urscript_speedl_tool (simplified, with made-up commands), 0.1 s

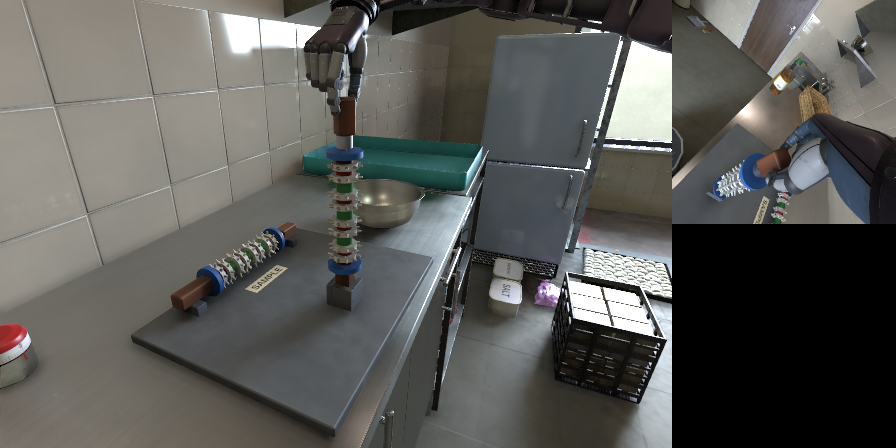R 10 51 507, 1 100 0, -50 0 -86, 18, tips 13 18 105, 12 60 105, 6 36 62, -8 34 55, -17 33 50. Base. Camera 372, 0 40 92, 100 1 0

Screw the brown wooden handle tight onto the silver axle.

speedl(in_tool([0.000, -0.004, -0.001, 0.01, -0.01, 1.28]), a=5)
rq_move(201)
set_thumb([0.000, 0.010, -0.005])
set_index([0.005, -0.013, -0.004])
set_middle([0.000, 0.000, 0.000])
set_ring([0.000, 0.000, 0.000])
set_little([0.000, 0.000, 0.000])
set_base([0.000, 0.000, 0.00])
